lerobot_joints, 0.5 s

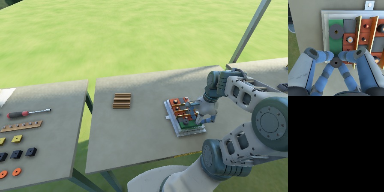R joints 67 -52 -16 136 0 60 31, 345 -212 78, 0 0 -100, 70 -72 -1, 21, tips 0 -21 157, 21 0 157, 0 20 156, -19 0 156. Torso joints 527. Base. Camera 19 147 651, 69 -14 -71, -20 -98 0
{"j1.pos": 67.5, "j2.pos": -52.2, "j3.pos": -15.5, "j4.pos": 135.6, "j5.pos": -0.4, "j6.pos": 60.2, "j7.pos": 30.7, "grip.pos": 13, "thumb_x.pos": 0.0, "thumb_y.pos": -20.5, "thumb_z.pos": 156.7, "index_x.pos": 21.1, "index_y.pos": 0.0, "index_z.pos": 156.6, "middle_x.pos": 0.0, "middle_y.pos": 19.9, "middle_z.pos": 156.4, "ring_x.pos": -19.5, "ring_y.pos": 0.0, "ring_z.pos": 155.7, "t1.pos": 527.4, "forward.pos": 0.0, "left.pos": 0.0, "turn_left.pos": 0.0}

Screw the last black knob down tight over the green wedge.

{"j1.pos": 67.3, "j2.pos": -52.0, "j3.pos": -16.9, "j4.pos": 134.1, "j5.pos": -0.4, "j6.pos": 63.0, "j7.pos": 31.8, "grip.pos": 6, "thumb_x.pos": 0.0, "thumb_y.pos": -21.6, "thumb_z.pos": 156.7, "index_x.pos": 22.2, "index_y.pos": 0.0, "index_z.pos": 156.7, "middle_x.pos": 0.0, "middle_y.pos": 21.0, "middle_z.pos": 156.4, "ring_x.pos": -20.5, "ring_y.pos": 0.0, "ring_z.pos": 155.8, "t1.pos": 527.6, "forward.pos": 0.0, "left.pos": 0.0, "turn_left.pos": 0.0}
